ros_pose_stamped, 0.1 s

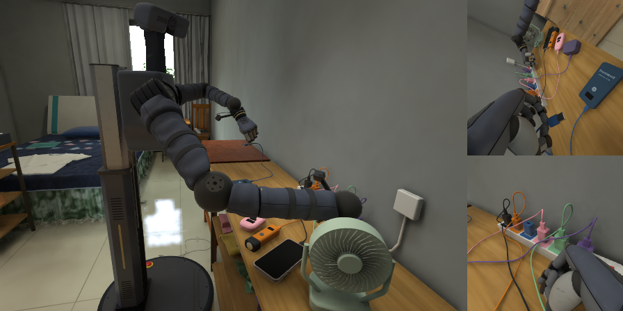R 578 -337 38, -23 57 -79, 92 38 0, 0, tips 21 44 80, 17 48 125, 6 43 75, -10 40 66, -21 35 61. L 455 135 181, 39 5 -92, -11 99 1, 0, tips 16 -39 107, 21 -52 108, 7 -45 63, -10 -43 56, -22 -41 51. Base. Camera 182 -942 442, 17 95 -28, 99 -17 3
right_pose: {position: {x: 0.5777, y: -0.3368, z: 0.0384}, orientation: {x: -0.524, y: -0.787, z: -0.183, w: 0.270}}
right_gripper: {position: 0.0000}
right_thumb: {thumb_x: 0.0213, thumb_y: 0.0439, thumb_z: 0.0803}
right_index: {index_x: 0.0171, index_y: 0.0480, index_z: 0.1246}
right_middle: {middle_x: 0.0065, middle_y: 0.0433, middle_z: 0.0746}
right_ring: {ring_x: -0.0099, ring_y: 0.0402, ring_z: 0.0663}
right_little: {little_x: -0.0206, little_y: 0.0345, little_z: 0.0607}
left_pose: {position: {x: 0.4555, y: 0.1347, z: 0.1809}, orientation: {x: -0.052, y: 0.978, z: 0.013, w: 0.201}}
left_gripper: {position: 0.0000}
left_thumb: {thumb_x: 0.0158, thumb_y: -0.0387, thumb_z: 0.1067}
left_index: {index_x: 0.0207, index_y: -0.0519, index_z: 0.1083}
left_middle: {middle_x: 0.0066, middle_y: -0.0447, middle_z: 0.0626}
left_ring: {ring_x: -0.0098, ring_y: -0.0431, ring_z: 0.0561}
left_little: {little_x: -0.0217, little_y: -0.0415, little_z: 0.0509}
base: {forward: 0.0000, left: 0.0000, turn_left: 0.000}

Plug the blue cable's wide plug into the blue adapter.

right_pose: {position: {x: 0.5778, y: -0.3368, z: 0.0390}, orientation: {x: -0.524, y: -0.787, z: -0.183, w: 0.271}}
right_thumb: {thumb_x: 0.0214, thumb_y: 0.0443, thumb_z: 0.0807}
right_index: {index_x: 0.0167, index_y: 0.0476, index_z: 0.1243}
right_middle: {middle_x: 0.0066, middle_y: 0.0432, middle_z: 0.0745}
right_ring: {ring_x: -0.0101, ring_y: 0.0402, ring_z: 0.0672}
right_little: {little_x: -0.0204, little_y: 0.0345, little_z: 0.0607}
left_pose: {position: {x: 0.4732, y: 0.0858, z: 0.1966}, orientation: {x: -0.053, y: 0.964, z: 0.009, w: 0.261}}
left_thumb: {thumb_x: 0.0187, thumb_y: -0.0498, thumb_z: 0.1003}
left_index: {index_x: 0.0211, index_y: -0.0414, index_z: 0.1015}
left_middle: {middle_x: 0.0065, middle_y: -0.0447, middle_z: 0.0634}
left_ring: {ring_x: -0.0099, ring_y: -0.0435, ring_z: 0.0566}
left_little: {little_x: -0.0209, little_y: -0.0415, little_z: 0.0516}
